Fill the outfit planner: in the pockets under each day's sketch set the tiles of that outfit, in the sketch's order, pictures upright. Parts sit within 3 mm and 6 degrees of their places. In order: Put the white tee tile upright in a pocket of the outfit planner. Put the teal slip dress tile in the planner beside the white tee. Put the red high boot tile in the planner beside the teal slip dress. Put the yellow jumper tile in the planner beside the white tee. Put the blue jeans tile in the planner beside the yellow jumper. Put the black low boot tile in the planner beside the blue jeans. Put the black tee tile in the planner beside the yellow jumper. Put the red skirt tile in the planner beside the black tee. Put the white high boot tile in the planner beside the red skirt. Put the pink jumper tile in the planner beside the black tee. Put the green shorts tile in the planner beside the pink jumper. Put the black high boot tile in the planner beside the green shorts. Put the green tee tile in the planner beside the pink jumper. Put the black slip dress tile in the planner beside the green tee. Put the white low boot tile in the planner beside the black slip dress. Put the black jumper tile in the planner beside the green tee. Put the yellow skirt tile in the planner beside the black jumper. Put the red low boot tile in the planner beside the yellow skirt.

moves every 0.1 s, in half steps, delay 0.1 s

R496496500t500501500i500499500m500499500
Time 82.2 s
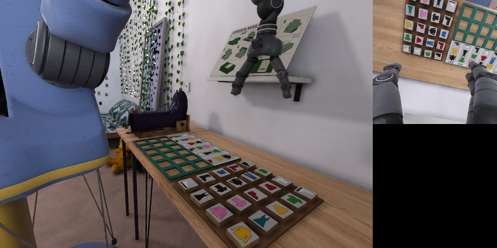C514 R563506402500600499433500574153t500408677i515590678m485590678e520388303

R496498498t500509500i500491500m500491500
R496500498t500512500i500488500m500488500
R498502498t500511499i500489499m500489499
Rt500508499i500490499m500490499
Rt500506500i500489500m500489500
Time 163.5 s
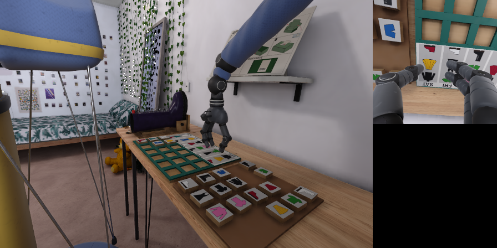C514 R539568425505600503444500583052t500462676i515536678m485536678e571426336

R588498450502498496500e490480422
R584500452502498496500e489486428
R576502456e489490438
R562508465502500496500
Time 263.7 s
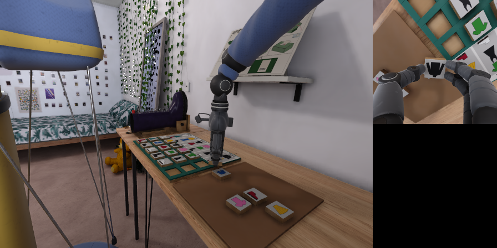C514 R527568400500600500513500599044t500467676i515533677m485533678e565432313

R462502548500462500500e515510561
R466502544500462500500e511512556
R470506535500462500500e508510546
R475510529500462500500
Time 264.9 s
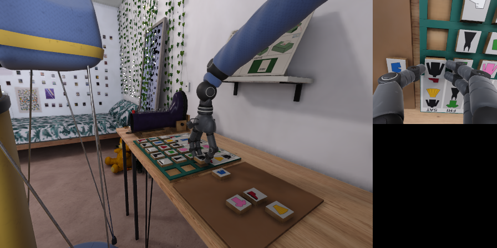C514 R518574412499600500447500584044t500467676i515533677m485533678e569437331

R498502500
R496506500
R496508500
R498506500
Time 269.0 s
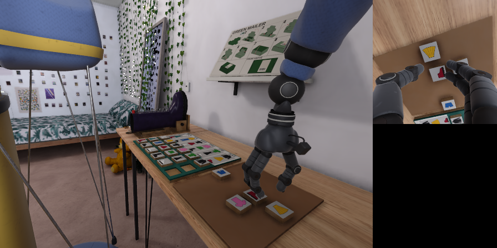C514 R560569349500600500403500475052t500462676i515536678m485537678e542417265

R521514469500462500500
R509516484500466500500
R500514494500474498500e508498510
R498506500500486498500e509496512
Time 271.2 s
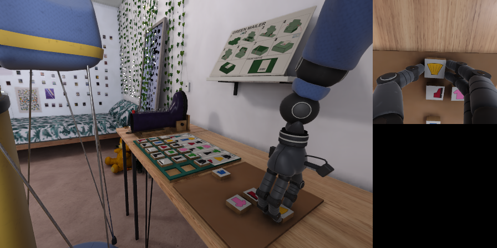C514 R563579345500600500413500450046t500465676i515534678m485534678e544418268

Rt500512497i500492498m500492498
Rt500519494i500486496m500486496
R496490500t500521494i500484496m500484496
R496476500t500521494i500483496m500483496
R496468500500506500500
R496468504500516500500
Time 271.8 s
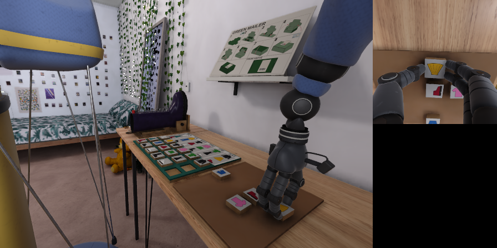C514 R563575345500600500412500452044t500466676i515533678m485533678e543417266

R485470513500526500500
R471468527500534500500
R454470544500538500500
R439478559500538500500
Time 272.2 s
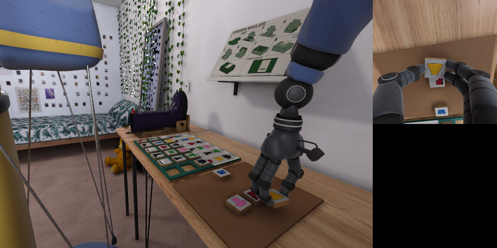C514 R557569351500600500403500474044t500466676i515533678m485533678e543416266

R429488565498538500500
R427494572500538500500
R427498572500538502500e541512560
R425498568500540502500
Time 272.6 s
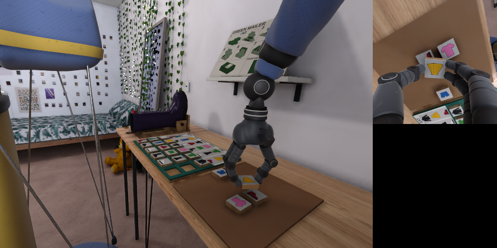C514 R542568366500600500400500503044t500466676i515533678m485533678e551419278

R427496570500540500500
R425498568500538500500
R427496570500538502500e536526576
R427496570500538502500e536524586
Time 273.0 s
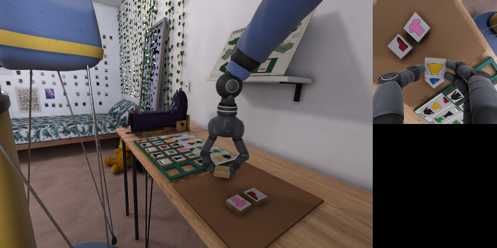C514 R527568381500600499405500532044t500466676i515533678m485533678e559425295

R425498572502540502500e532524593
R425498570502540502500
R431500565500538500500
R437504559500538500500
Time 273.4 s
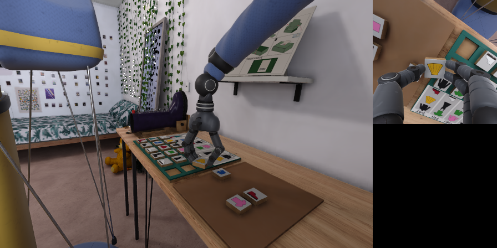C514 R512568396500600500419500558044t500466676i515533678m485533678e567431317

R448512546500538500500
R464518534500540502500
R477520519500536502500e499520526
R488518507500530500500e500510508
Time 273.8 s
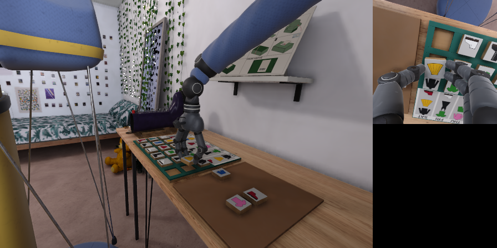C514 R504572404499600499438500579044t500466676i515533678m485533678e568438331

R496512502502520500500
R500504500
R500498500500502500500
hold
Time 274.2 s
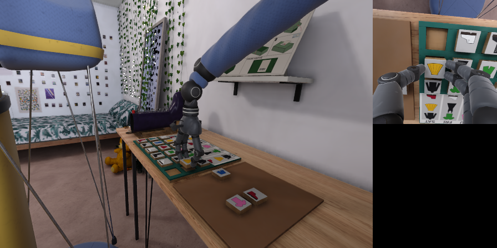C514 R504574404499600500446500584044t500466676i515533678m485533678e568439331

hold
R498502498500500498500
R498506498500502498500
R496506498
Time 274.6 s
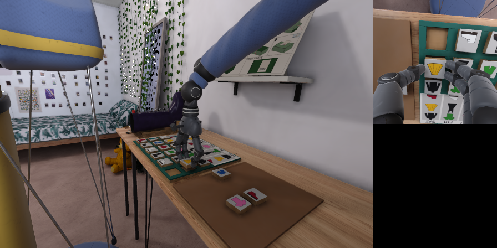C514 R504575404500600500447500585044t500466676i515533678m485533678e568440331

R496506498
R498506500
R498506500
R498504500
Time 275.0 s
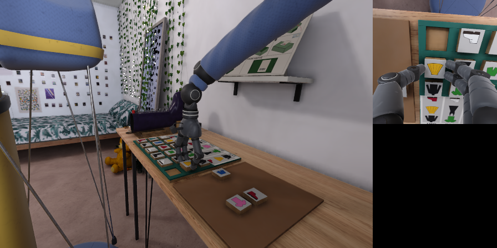C514 R504577404500600500447500585044t500466676i515533678m485533678e568441331

R498502500
R498500502
hold
hold
hold
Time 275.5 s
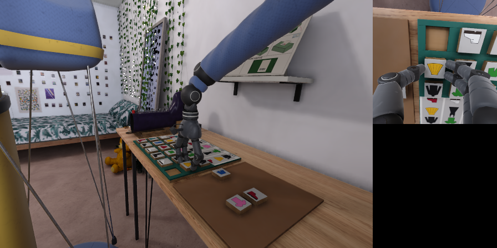C514 R504578404500600500447500585045t500466676i515533678m485533678e567441331

Rt500511497i500491498m500491498
Rt500499500i500499500m500499500
Rt500499500i500501500m500501500
Rt500498500i500503500m500503500
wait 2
R496492500
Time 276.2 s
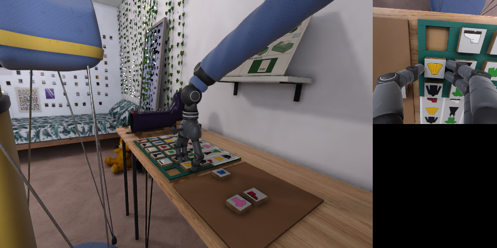C514 R504578404500600500447500585050t500463676i515535678m485535678e567441331

R496480500
R506466492
R521454479m500501500
R540458462500502500500t500499500
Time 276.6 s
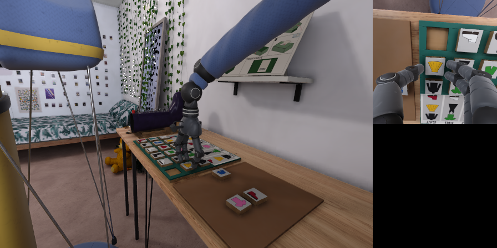C514 R505573402500600500447500585051t500463676i515536678m485536678e568437326

R559472445e483454399
R571486435498502500500e477458389
R579492432e469464387
R579496432500502498500e463468394
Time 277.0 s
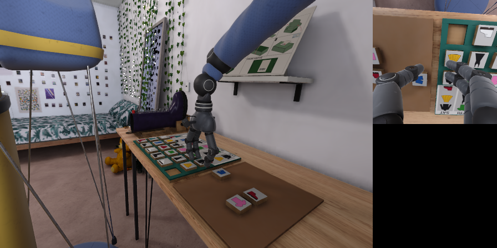C514 R519568390500600500448500585052t500462676i515536678m485536678e563428304

R577498432e461470400
R577498430500502498500e460470408
R577496432
R575498434500502498500
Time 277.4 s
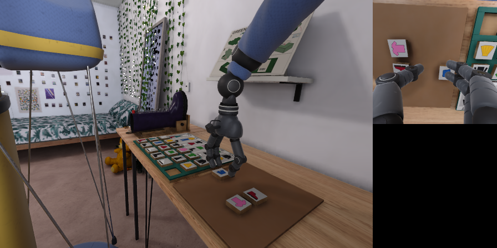C514 R536568375500600500449500586052t500462676i515536678m485536678e554422284

R567502439
R558506449500504500500
R544512462
R527514475
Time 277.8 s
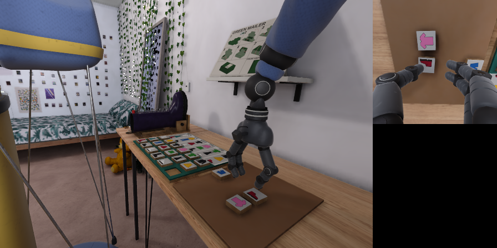C514 R551569362500600500451500587052t500462676i515536678m485536678e548420274

R510516490
R500512500
hold
hold
